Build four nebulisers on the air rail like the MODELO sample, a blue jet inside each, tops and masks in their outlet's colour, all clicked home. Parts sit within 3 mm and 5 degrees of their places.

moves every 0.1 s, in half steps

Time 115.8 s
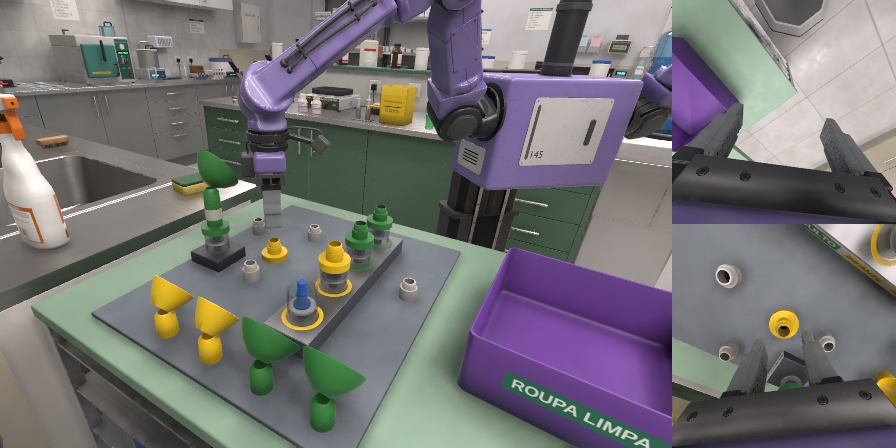C525 R472572398501600500518500402043e541471414 L647524378500600500598500520094e703466441

R502532501
hold
hold
hold
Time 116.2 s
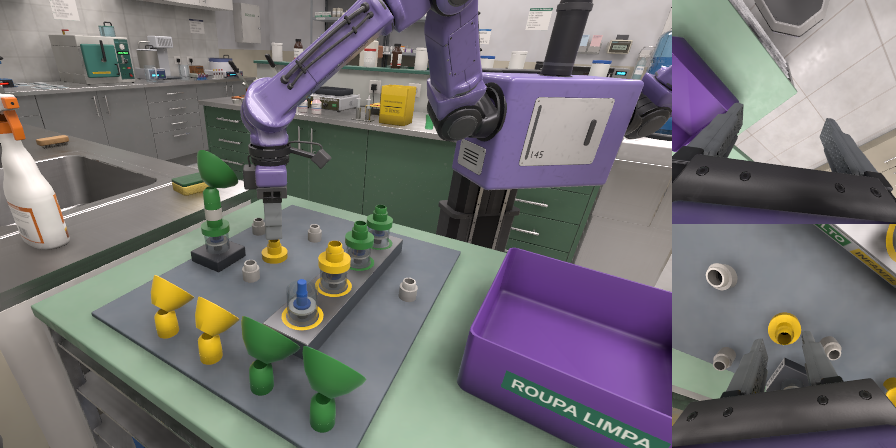C525 R473576398500600500517500402043e539472413 L647524379500600500598500520094e703466441

R500520500
R500542500
R500558500
R500558500
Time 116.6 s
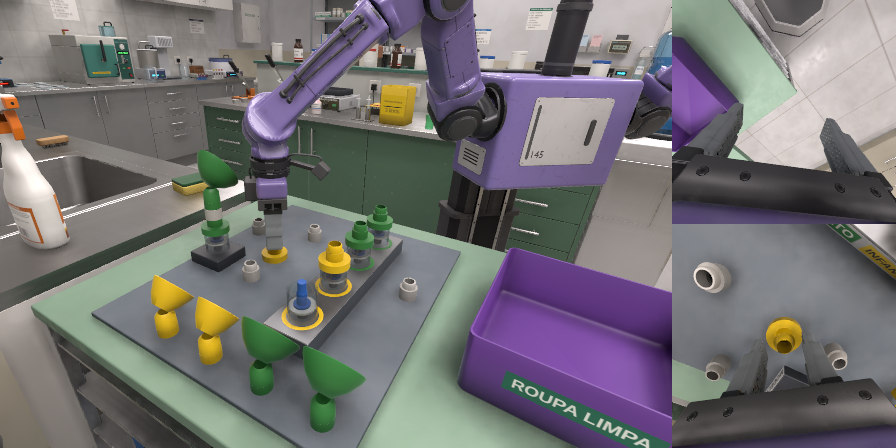C525 R473583398500600500517500402043e537474412 L647524379500600500598500520094e703466441

R500540500
hold
hold
R502500501500500500460
